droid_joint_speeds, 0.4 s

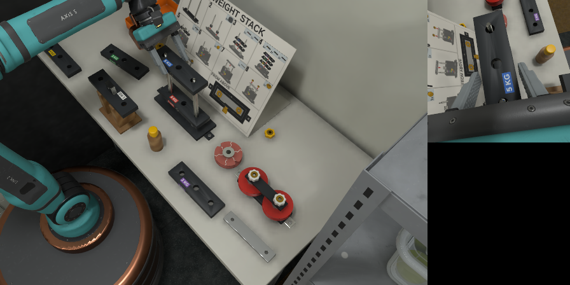R joints 18 -15 110 -38 89 -84, 423 -265 206, -24 -57 -78, -92 39 0, 62. Camera -195 -677 1001, 47 22 -85, 43 -91 0

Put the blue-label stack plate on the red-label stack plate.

[-0.12, 0.01, 0.05, -0.18, 0.06, 0.11, 0.44]
